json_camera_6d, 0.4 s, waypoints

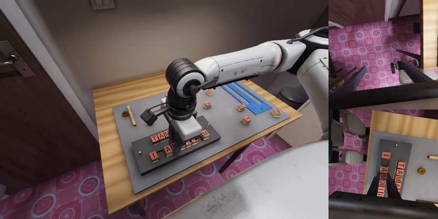R 35 121 441, -1 71 71, -41 -65 64, 23. L -418 196 260, 0 68 73, 90 -31 29, 128. Base. Head -25 47. Camera 463, 0 -68 -73
{"right": {"position": [0.035, 0.121, 0.441], "rotation": [-0.910, 0.285, -0.302, -0.415, -0.649, 0.638], "gripper": 0.023}, "left": {"position": [-0.418, 0.196, 0.260], "rotation": [-0.429, -0.659, 0.617, 0.903, -0.314, 0.292], "gripper": 0.128}, "base": [0.000, 0.000, 0.000], "head": [-0.438, 0.820]}

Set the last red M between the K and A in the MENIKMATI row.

{"right": {"position": [0.034, 0.124, 0.442], "rotation": [-0.910, 0.302, -0.283, -0.414, -0.666, 0.620], "gripper": 0.000}, "left": {"position": [-0.417, 0.195, 0.260], "rotation": [-0.431, -0.660, 0.616, 0.902, -0.319, 0.290], "gripper": 0.128}, "base": [0.000, 0.000, 0.000], "head": [-0.436, 0.820]}
